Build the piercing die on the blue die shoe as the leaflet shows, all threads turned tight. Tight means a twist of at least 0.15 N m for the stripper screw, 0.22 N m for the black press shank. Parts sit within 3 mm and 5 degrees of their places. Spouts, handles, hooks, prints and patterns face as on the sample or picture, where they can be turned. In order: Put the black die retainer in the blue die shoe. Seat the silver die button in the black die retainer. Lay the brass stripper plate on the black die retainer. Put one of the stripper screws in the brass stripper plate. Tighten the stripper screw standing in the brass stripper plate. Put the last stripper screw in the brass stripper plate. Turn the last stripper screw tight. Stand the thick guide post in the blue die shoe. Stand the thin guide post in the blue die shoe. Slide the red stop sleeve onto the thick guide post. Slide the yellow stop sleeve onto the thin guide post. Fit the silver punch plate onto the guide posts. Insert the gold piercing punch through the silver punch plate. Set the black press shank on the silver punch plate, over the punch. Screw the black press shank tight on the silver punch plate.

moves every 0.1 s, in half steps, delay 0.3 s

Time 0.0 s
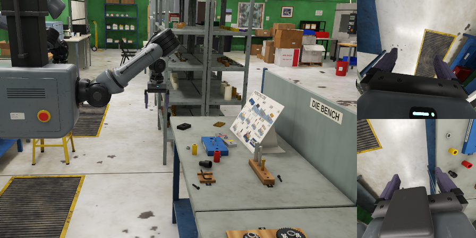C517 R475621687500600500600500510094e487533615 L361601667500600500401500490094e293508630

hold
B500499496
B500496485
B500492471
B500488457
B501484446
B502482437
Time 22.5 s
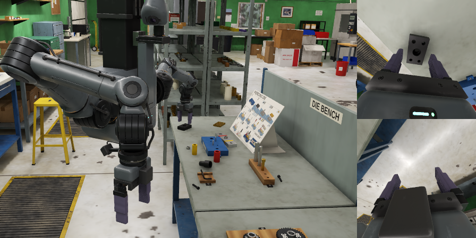C517 R474621442500600500458500409094e406533467 L514674793500600500580500440068e485577728

L500508500
L500520500
L501532498
L501536498
L500530500
L502520501
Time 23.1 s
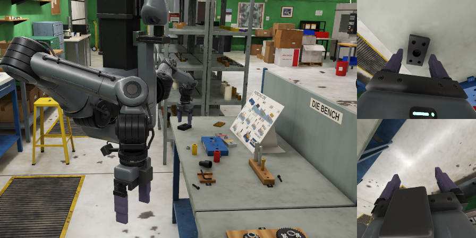C517 R474621442500600500458500409094e406533467 L514677793500600500580500440068e486580728

L502510501
hold
hold
L499498502500500500460
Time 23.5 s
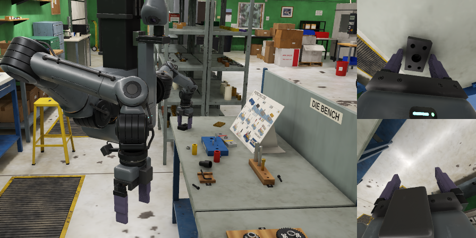C517 R474621442500600500458500409094e406533467 L514682793500600500580500440068e487582728

L500500500500500500460
L500500500500500500460
hold
L500500500500500500460
L500500500500500500490
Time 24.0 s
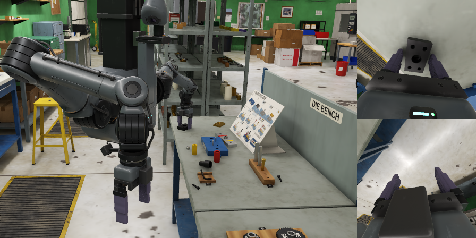C517 R474621442500600500458500409094e406533467 L514683793500600500580500440064e487582728

L500500500500500500490
L500500500500500500490
hold
hold
hold
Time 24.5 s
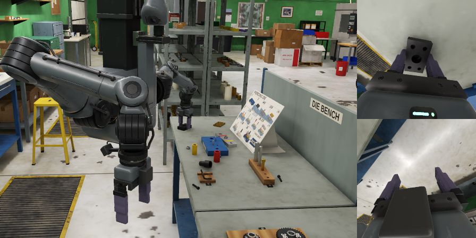C517 R474621442500600500458500409094e406533467 L514683793500600500580500440052e487582728

hold
L500488500
L501476496500496500500
L508464482500492500500e472478501
L519454462500486500500e456474500
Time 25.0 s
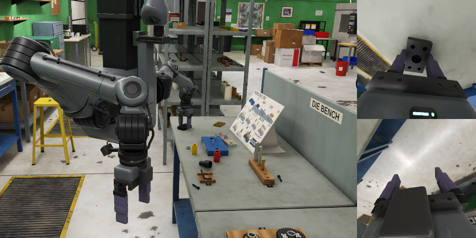C517 R474621442500600500458500409094e406533467 L514682793500600500580500440052e487582728

L530460436500482500500
L540472419500480500500
L546480408499478497500
L546482408499478497500e470488496
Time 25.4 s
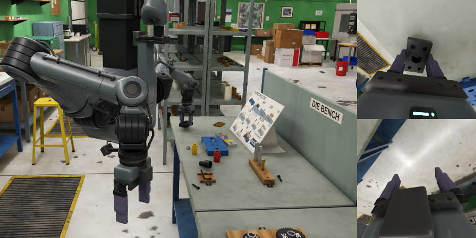C517 R474622442500600500458500409094e406533467 L518674784500600500585501448052e478577728

L543482409498478499500e482484496
L544480407498478499500e497478497
L544480407500478500500e505478497
L544482407500478500500e511478498
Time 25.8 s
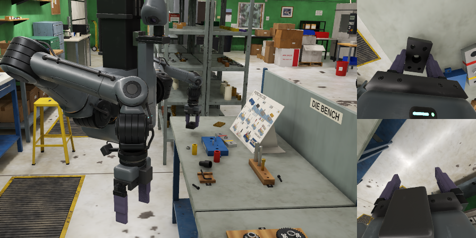C517 R474621442500600500458500409094e406533467 L526671767500600500592500461052e471575728

L544482407498478499500e515484499
L544480407498478499500e522482499
L546480408500478500500e530482499
L545482410500478500500e540486499
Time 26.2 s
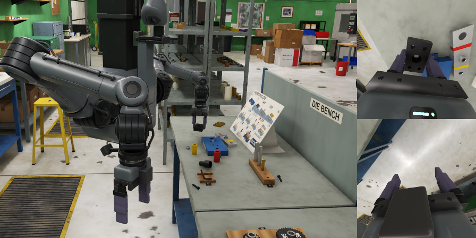C517 R474621442500600500458500409094e406533467 L537667744500600500598500479052e471569727

L545482410498476499500e545488498
L543482411498478499500e547488497
L537488422498482499500e546492496
L529498438500484500500e539500498
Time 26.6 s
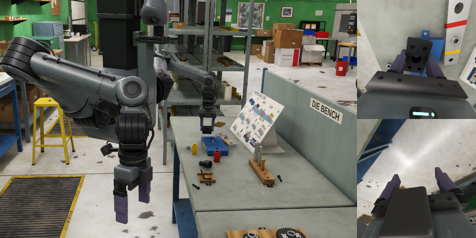C517 R474621442500600500458500409094e406533467 L546664726500600501600500494052e477567727

L519506462500488500500e530510499
L510512482500492500500
L504508495
hold
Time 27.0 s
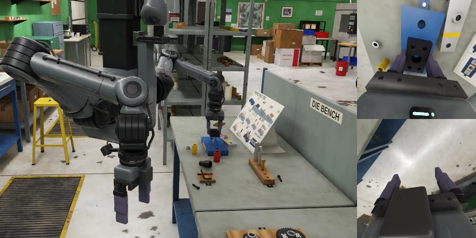C517 R474621442500600500458500409094e406533467 L553663710500600501600500507052e487565726

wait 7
L501496503
hold
hold
hold
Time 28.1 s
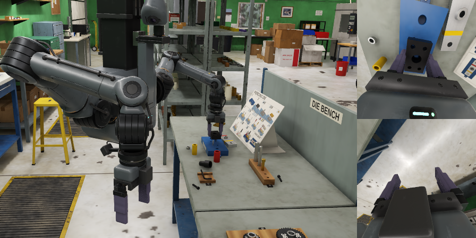C517 R474621442500600500458500409094e406533467 L554665709500600500600500510052e489567726

L501504503
L501512503
L501514503497500501500
L502514501
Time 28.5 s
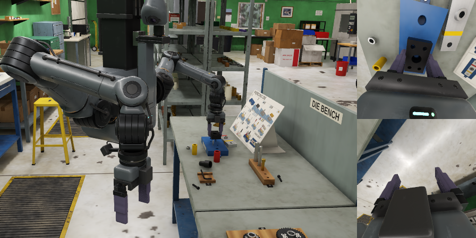C517 R474621442500600500458500409094e406533467 L554666709500600500600500510052e489567726

L501520503
L501530503
L501526503
L501516503
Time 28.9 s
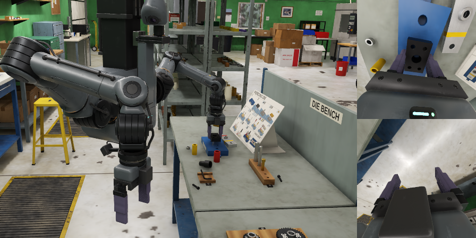C517 R474621442500600500458500409094e406533467 L554670709500600499600501510052e490567726

L501506503
hold
hold
L501502503502498501514
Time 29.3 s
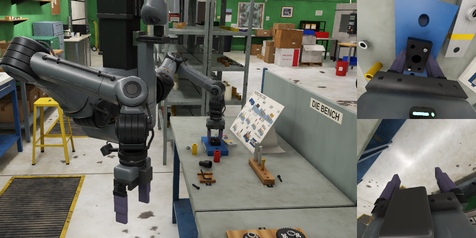C517 R474621442500600500458500409094e406533467 L554675709500600499600500510052e493569726

hold
L501502503502500501500
hold
hold
hold
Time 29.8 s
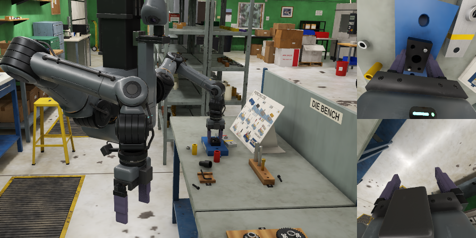C517 R474621442500600500458500409094e406533467 L554675709500600499600500510053e493569726

hold
hold
hold
hold
L499500497
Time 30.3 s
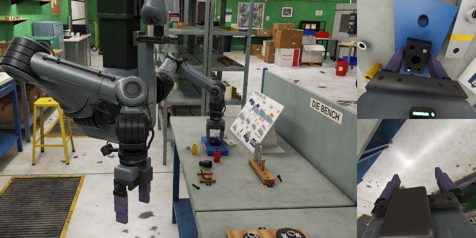C517 R474621442500600500458500409094e406533467 L554675709500600500600500510066e493569726

hold
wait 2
L500488500
L498476499
L492464499500494500500
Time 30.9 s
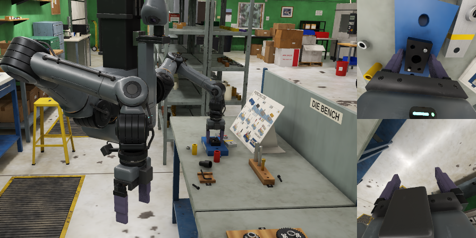C517 R474621442500600500458500409094e406533467 L554676709500600500600500510066e493569726

L480458497500486500472
L451470494500478500500e447484501
L427488490498472499500e433484498
L413502490498468499500e423480495
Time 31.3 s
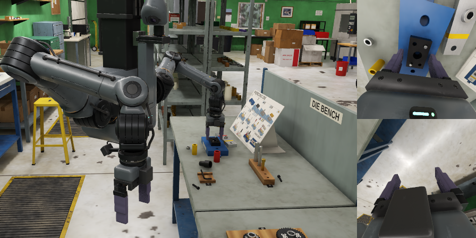C517 R474621442500600500458500409094e406533467 L552668709500600500599500515066e489566726

L409508488500466500500e420480492
L411508489500468500500
L417510489500470500500
L435514493499474502500
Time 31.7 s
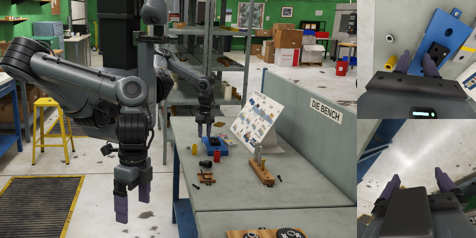C517 R474621442500600500458500409094e406533467 L537667707500600500594500535038e477563726

L453520495499480502500
L473520497500486500500
L488516498500492500500
L494508498
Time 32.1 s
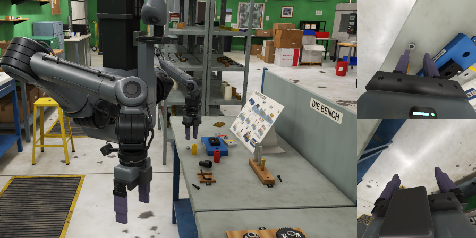C517 R474621442500600500458500409094e406533467 L520670705500600500584500554038e462560723

L500502500
L500500500500500500500
hold
hold
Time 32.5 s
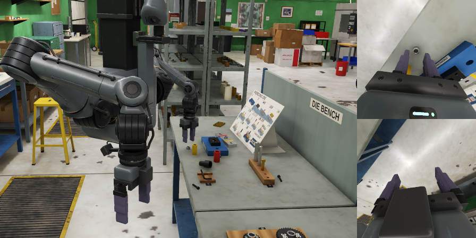C517 R474621442500600500458500409094e406533467 L518673704500600500581500558038e461560723

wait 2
L500510500
L500520500e504516506
L501530498
L501536498
L500530500
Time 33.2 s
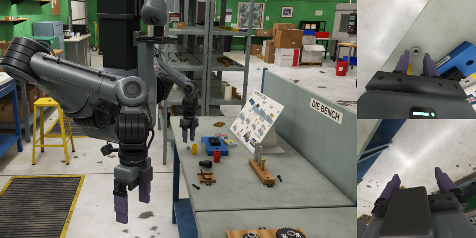C517 R474621442500600500458500409094e406533467 L518674704500600500581500558038e461560723

L500520500
L500510500
hold
L500500500
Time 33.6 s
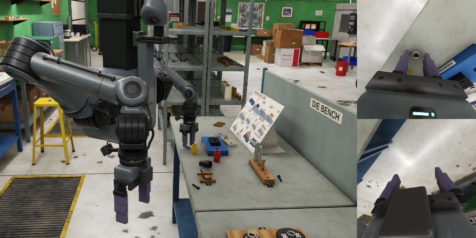C517 R474621442500600500458500409094e406533467 L518680704500600500581500558038e464564725

L500500500500500500462
hold
hold
hold
hold
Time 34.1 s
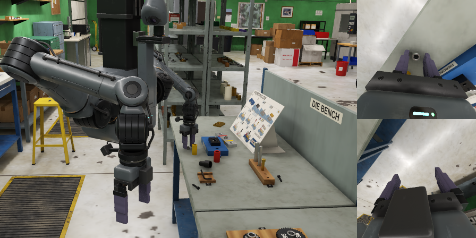C517 R474621442500600500458500409094e406533467 L518682704500600500581500558037e465565725

hold
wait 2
L500490500
L500478500500504500500
L508464501500510500500
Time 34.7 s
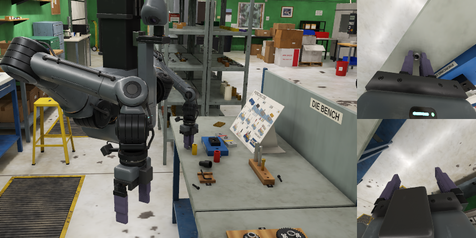C517 R474621442500600500458500409094e406533467 L518682704500600500581500558021e465565725

L518452502500514500500
L540448505500522500500e511490499
L562450510500528500500e530502506
L583460511500530500500
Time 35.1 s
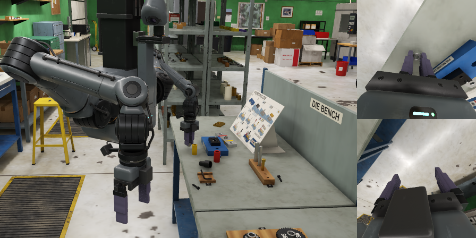C517 R474621442500600500458500409094e406533467 L519676704500600500584500554021e463562724

L593472512500530500500
L593482512500532500500
L587486512500530500500
L570496511500524500500
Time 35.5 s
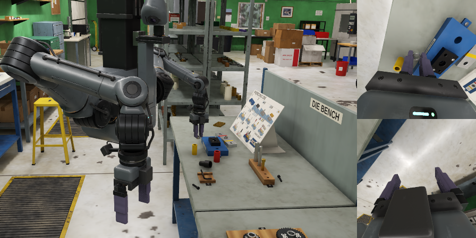C517 R474622442500600500458500409094e406533467 L534666706500600500594500535021e469561725

L552506507501518498500
L530512504501514498500
L514514503500508500500
L506508502
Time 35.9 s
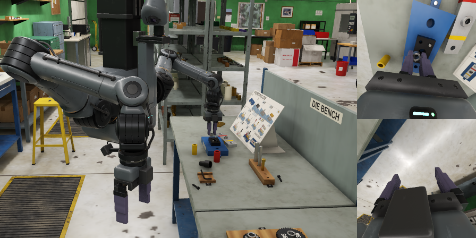C517 R475621442500600500458500409094e406533467 L551664709500600499599500516021e485564726

L502502501
hold
hold
hold
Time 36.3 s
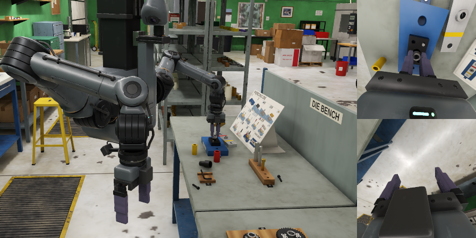C517 R474621442500600500458500409094e406533467 L554666709500600499599500511021e489566726

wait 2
L500508500
L499516497502502501500
L499518497
L500514500
L499514502
L499512502
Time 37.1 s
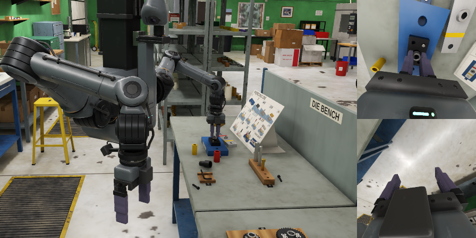C517 R474622442500600500458500409094e406533467 L554668709500600500599500510021e490566726

L500512500
hold
hold
L500504500
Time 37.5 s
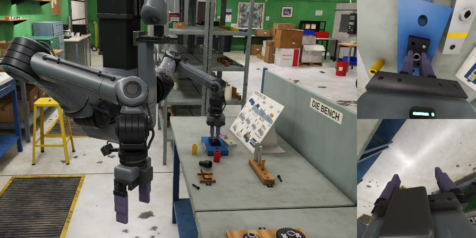C517 R474622442500600500458500409094e406533467 L554670709500600500600500510021e491567726

L500500500501500498510
hold
hold
hold
hold
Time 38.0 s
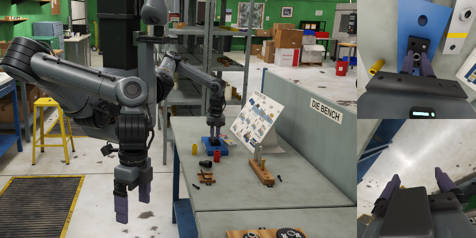C517 R474622442500600500458500409094e406533467 L554670709500600500600500510021e491567726

hold
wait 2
L500496500
L498492499e493506502
L498490499
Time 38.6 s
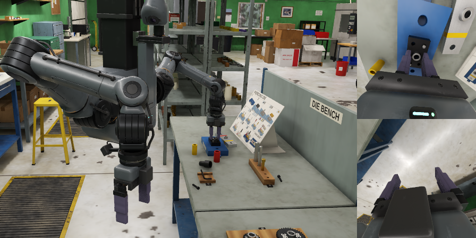C517 R474621442500600500458500409094e406533467 L554670709500600500600500510031e491567726

L500490500
hold
hold
L498500499499500502479
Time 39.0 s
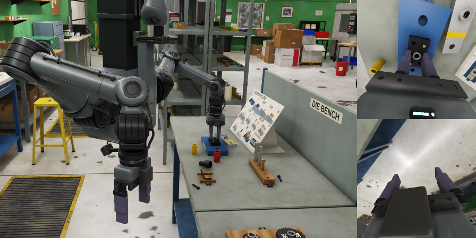C517 R474622442500600500458500409094e406533467 L554669709500600500600500510031e490567726

hold
hold
hold
hold
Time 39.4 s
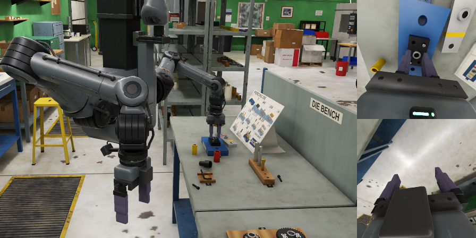C517 R474621442500600500458500409094e406533467 L554668709500600500600500510031e490567726

hold
hold
hold
L500504500
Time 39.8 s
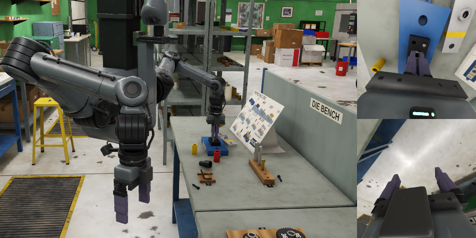C517 R474621442500600500458500409094e406533467 L554668709500600500600500510009e490567726

L500508500
L500512500
L500514500
L500522500
L500530500
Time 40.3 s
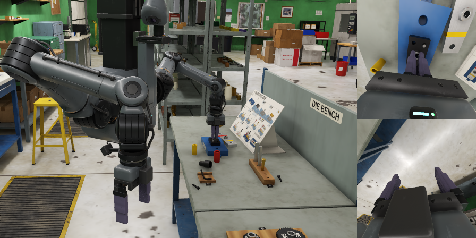C517 R474621442500600500458500409094e406533467 L554669709500600500600500510009e490567726

L500530500
L500528500
L500528500
L500530500
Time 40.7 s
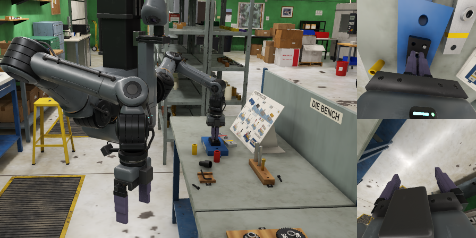C517 R474622442500600500458500409094e406533467 L554671709500600500600500510009e491568726

L500532500
hold
R499498497 L499502497
hold
hold
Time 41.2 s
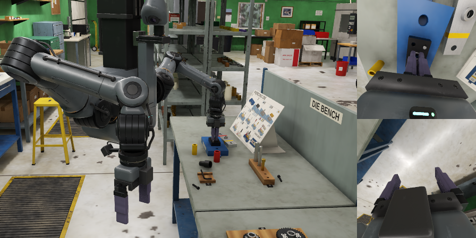C517 R475622442500600500458500409094e406533467 L554672709500600500600500510009e491568726

hold
hold
L500490500
L501476504502502501540
L504468527506506500540
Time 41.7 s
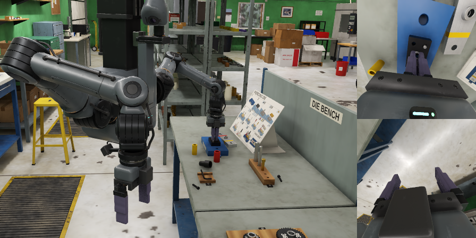C517 R474621442500600500458500409094e406533467 L554672709500600500600500510009e491568726

L508468551509510499540
L514480578513514500540
L518496597516516501540
L521504606517516499500e515504499
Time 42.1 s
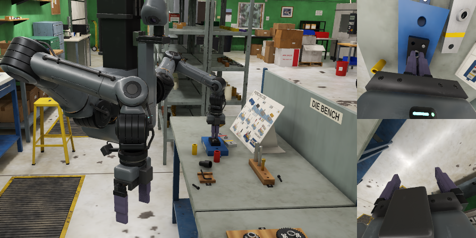C517 R474621442500600500458500409094e406533467 L554667711500600502600500508013e490566726

L520506608517518499500
L520506608518518498500
L520506608518516498500
L520506608518516498500
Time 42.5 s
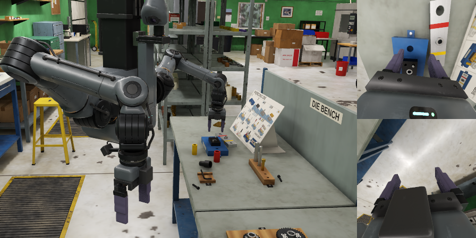C517 R475621442500600500458500409094e406533467 L558665734500599514600500495068e492565726

L522506609516518495500
L522504609516518495500
L521504606518518496500
L524504605516518495500e522520499
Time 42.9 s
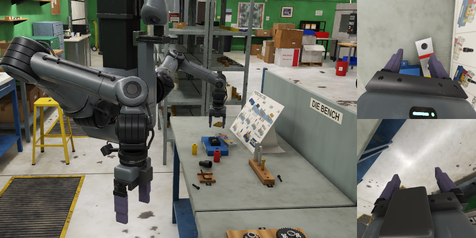C517 R474622442500600500458500409094e406533467 L562667755504597525599501484068e495565725

L523506607517516493500e523526499
L523504607517516493500e528528497
L523504607517518493500e533536496
L523504607515518492500e538546494
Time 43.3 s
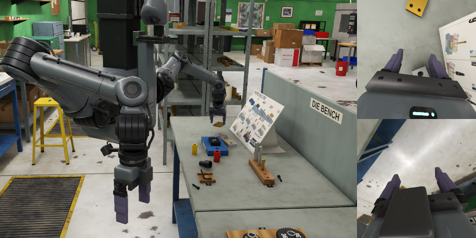C517 R474622442500600500458500409094e406533467 L566668778510593535596501470068e500568725

L524506603516516491500e546550488
L520510589513514492500
L516514571513512494500
L513516542510510495500
